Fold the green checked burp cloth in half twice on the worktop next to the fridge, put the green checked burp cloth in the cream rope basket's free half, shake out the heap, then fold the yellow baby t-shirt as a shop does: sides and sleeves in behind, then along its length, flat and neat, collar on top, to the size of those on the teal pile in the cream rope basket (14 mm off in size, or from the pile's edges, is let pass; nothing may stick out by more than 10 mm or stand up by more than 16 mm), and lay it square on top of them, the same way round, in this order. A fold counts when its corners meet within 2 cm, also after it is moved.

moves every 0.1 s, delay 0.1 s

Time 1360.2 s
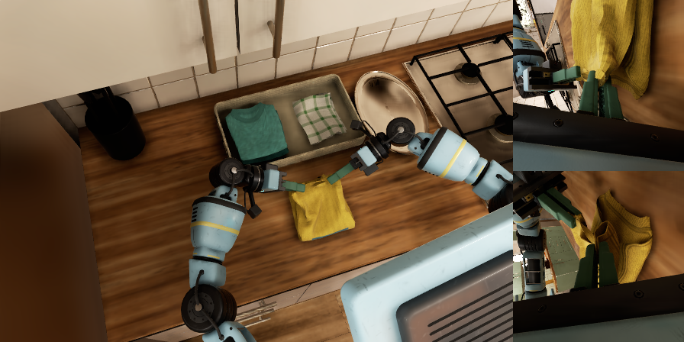C565 R548746353422546457525586545004e649715326 L532745349589546502455585527004e476725271

R501507502494501497500e494496499 L501508501492499499500
R501507502493501497500e491498500 L500508501493499500500
R501508502493501497500e491501500 L500508501493500500500
R501506502495500498500e491500500 L500506501494500499500
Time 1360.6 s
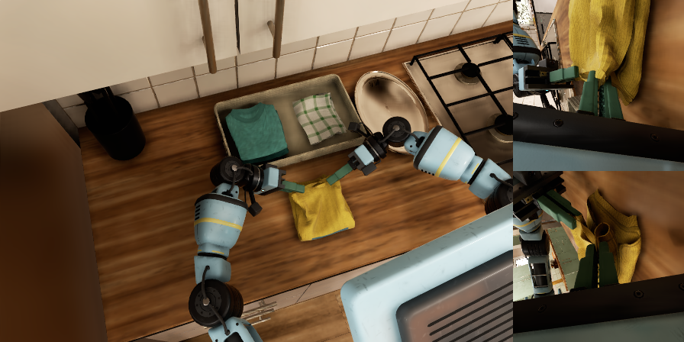C565 R548749354423545454530588536004e646714326 L532749350589545498456588516004e479726273

R501506501496500498500e492500500 L501506500495500499500
R501504500496500498500e493499500 L500505500496500500500
R501503501 L499503500497500500500
R500502501499500499500
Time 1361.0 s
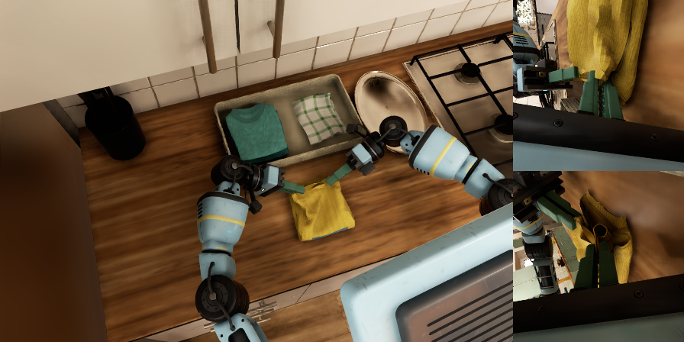C565 R549752354425544451533590530004e642714326 L532752350590544494457590510004e483727276

R500501500 L500501500
hold
R501500500
hold
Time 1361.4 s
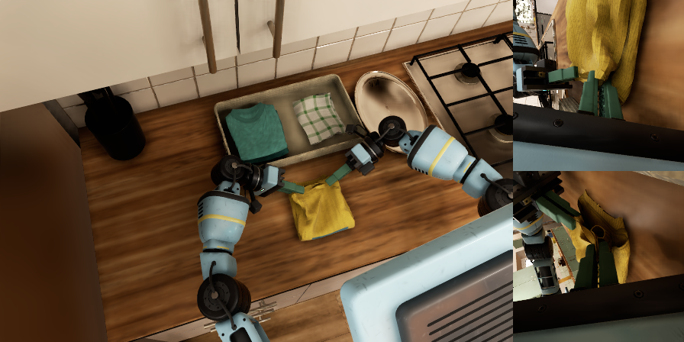C565 R549752354425544450533590529004e641714326 L532752350590544494457590508004e483727276

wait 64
L500499500
R500499500500500500510 L500498500499500500510
R500498500500500500506 L501498500499500500506
R499497499500500500509 L501498500500500500504
